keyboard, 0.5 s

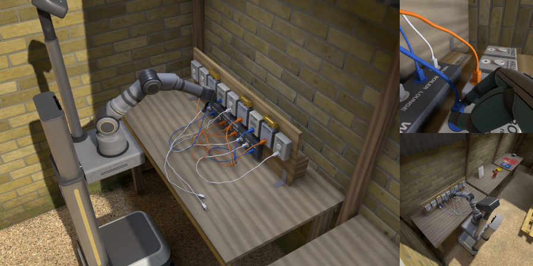R 77 1137 1672, 61 72 34, -49 0 87, 3, tips 16 27 104, 14 47 105, 6 38 53. Base. Camera 1318, -1 63 78, 100 1 0

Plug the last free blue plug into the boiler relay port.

> d8 w4 x3 index 0 -1 -1
